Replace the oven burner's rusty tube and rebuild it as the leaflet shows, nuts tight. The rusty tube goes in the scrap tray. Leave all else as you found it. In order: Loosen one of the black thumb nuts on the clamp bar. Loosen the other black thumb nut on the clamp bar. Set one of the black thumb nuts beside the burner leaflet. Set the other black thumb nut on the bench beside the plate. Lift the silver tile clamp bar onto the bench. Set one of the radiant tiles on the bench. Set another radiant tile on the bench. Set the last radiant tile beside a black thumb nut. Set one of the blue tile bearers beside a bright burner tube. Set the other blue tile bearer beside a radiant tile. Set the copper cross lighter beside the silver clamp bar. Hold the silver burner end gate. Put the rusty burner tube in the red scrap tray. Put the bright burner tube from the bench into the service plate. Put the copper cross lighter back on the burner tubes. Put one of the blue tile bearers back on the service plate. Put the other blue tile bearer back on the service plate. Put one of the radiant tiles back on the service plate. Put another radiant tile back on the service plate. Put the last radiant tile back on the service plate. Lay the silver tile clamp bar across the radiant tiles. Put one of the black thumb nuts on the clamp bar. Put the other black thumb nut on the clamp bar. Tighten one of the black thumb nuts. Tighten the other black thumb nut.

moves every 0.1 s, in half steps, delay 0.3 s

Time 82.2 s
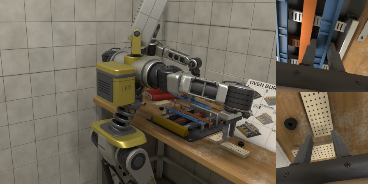C517 R605637541500600500421500439039e592567473 L574624622500600501579500561023e515555664

R443476580e543472590 L404502542e410496545
R445478581e538472597 L409510549498498500500e401504541
R443480580 L418516560500496500500
R443482580 L425522569
R443486580 L428526572502498502500
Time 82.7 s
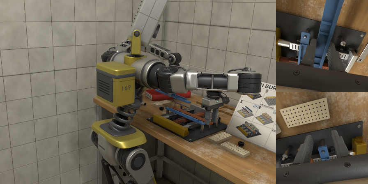C517 R589630563500600500421500439039e605559497 L548623633500600500579500561023e490553678

R443488580 L428528570502496502500
R446490577e496484603 L425530563
R451492569e487484595 L420530557500500500500
R464500551 L415528550500502500500
R479508533 L410528545
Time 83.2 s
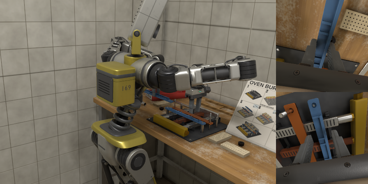C517 R573626585500600500421500439039e608554527 L527630652500600501577500564023e461560683

R492508515 L410526543500502502500
L412524545
L414522543500502500500
L421522538500502500500
L443522530
